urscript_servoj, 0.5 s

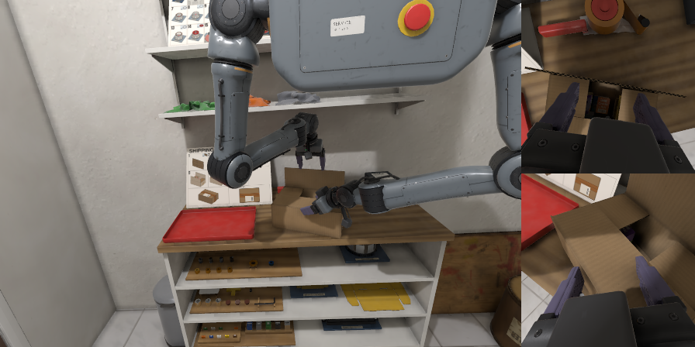R joints -8 17 -66 92 24 -16 -11, 293 95 112, 64 56 -52, 74 -62 25, 77. L joints -4 13 -31 115 6 -80 16, 434 98 219, 43 -8 -90, -19 -98 0, 80. Torso joints 699. Base. Camera -547 89 545, 92 21 -34, 20 -98 -7
servoj([-0.1469, 0.2894, -1.1541, 1.6119, 0.4162, -0.2854, -0.1926]) # right
rq_move(46) # right
servoj([-0.0768, 0.2207, -0.5340, 2.0012, 0.1115, -1.3976, 0.2786]) # left
rq_move(38) # left
set_torso([0.699])
set_base([0.000, 0.000, 0.0000])

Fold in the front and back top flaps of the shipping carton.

servoj([-0.1480, 0.2894, -1.1523, 1.6076, 0.4082, -0.2907, -0.1825]) # right
rq_move(47) # right
servoj([-0.0222, 0.1930, -0.5303, 1.8409, 0.1028, -1.2227, 0.2820]) # left
set_base([0.000, 0.000, 0.0001])
